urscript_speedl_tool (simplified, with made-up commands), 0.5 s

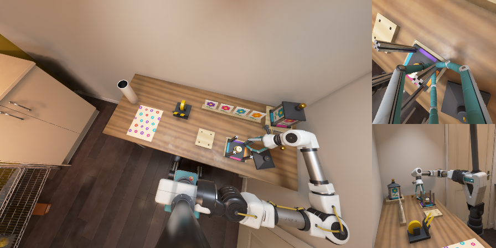R 411 840 179, -35 93 10, 90 37 -24, 13, tips 0 -12 199, 12 5 200, -13 6 200. Base. Camera 1747, -1 93 36, 100 1 0

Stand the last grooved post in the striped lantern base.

speedl(in_tool([0.000, 0.000, 0.000, 0.00, 0.00, 0.00]), a=5)
rq_move(220)
set_thumb([0.000, -0.017, 0.000])
set_index([0.022, 0.011, 0.003])
set_middle([-0.020, 0.009, 0.002])
set_base([0.000, 0.000, 0.000])
